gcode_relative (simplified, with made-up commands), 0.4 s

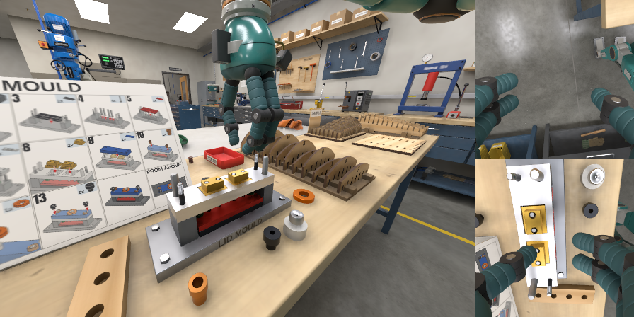R 381 -201 1020, 1 1 -100, -100 -1 -1, 33, tips 0 -26 146, 12 25 147, -12 25 147. L 219 501 1171, 0 -1 -100, -20 -98 1, 69, tips 0 44 146, 12 -42 147, -12 -43 147. Base. Head -35 20. Camera 185 -53 1080, 77 -54 -35, -57 -82 0

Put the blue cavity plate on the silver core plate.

T1 G91 G1 X0.0 Y0.0 Z0.0 A0.0 B0.0 C0.0 S34.2
T2 G91 G1 X0.0 Y0.0 Z0.0 A0.0 B0.0 C0.0 S70.1
M100 (base) -9.6 12.7 -2.3
